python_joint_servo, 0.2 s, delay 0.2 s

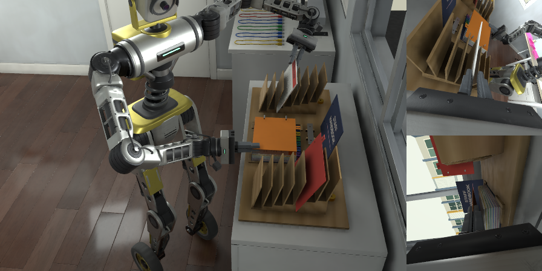R joints 58 24 -113 104 -58 -53 24, 425 82 941, 70 71 -1, 6 -7 -100, 0. L joints 86 112 -99 87 -35 88 -71, 259 482 1039, 25 -77 -59, -69 -57 44, 14. Torso joints 468. Base. Camera 1175 -778 1894, -60 51 -62, 67 74 -5
right.servo_j([1.020, 0.418, -1.964, 1.813, -1.015, -0.919, 0.416])
right.gripper.move(0.000)
left.servo_j([1.502, 1.947, -1.727, 1.522, -0.602, 1.531, -1.236])
left.gripper.move(0.014)
torso.move(0.468)
base.move(0.000, 0.000, 0.000)

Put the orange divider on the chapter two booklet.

right.servo_j([1.019, 0.418, -1.964, 1.814, -1.015, -0.919, 0.415])
right.gripper.move(0.011)
left.servo_j([1.502, 1.949, -1.727, 1.524, -0.603, 1.531, -1.235])
left.gripper.move(0.003)
